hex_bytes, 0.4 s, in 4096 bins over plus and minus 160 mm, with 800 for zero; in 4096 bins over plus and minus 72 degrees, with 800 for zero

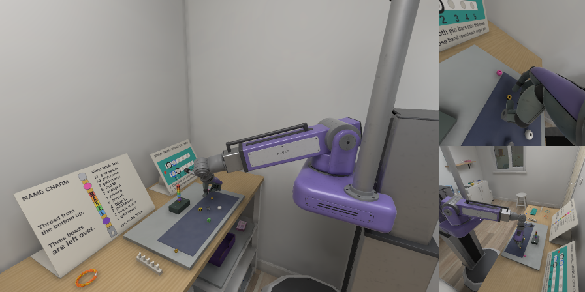R -52 541 908, -11 99 6, 50 0 87, 7, tips 18 29 104, 18 67 105, 6 36 86, -9 31 78, -18 32 70. Camera 1398, 0 30 95, 100 0 0

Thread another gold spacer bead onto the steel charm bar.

7948A88A380777D808F018008198018027F07FC8068017F58018007F98098017EB
